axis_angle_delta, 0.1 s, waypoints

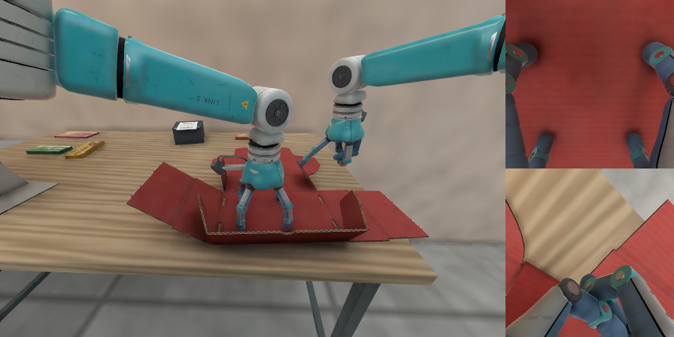R 598 -246 844, 1 -11 -99, -100 9 -2, 0, tips 0 25 79, -12 0 94, 0 -1 108, -98 0 106. L 486 -33 794, 0 0 -100, 70 71 0, 114, tips 0 64 123, 63 0 123, 0 -63 123, -63 0 123. Base. Head -2 28. Camera 166 -3 1067, 88 -3 -47, -3 -100 0

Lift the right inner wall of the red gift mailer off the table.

right position: 0.2 -2.6 2.3; rotation: 1.00 0.08 -0.02 5.0; thumb: 0.0 -0.1 0.5; index: -0.5 0.0 -1.2; middle: 0.0 -0.9 -1.0; ring: 0.0 0.0 0.0
left position: 0.0 0.2 -1.2; rotation: -0.86 -0.12 -0.49 0.2; gripper: 11.3; thumb: 0.0 0.0 0.0; index: -1.3 0.0 0.2; middle: 0.0 0.0 0.0; ring: 0.6 0.0 0.2
base: 0.1 0.0 -0.1
head: 0.2 0.0
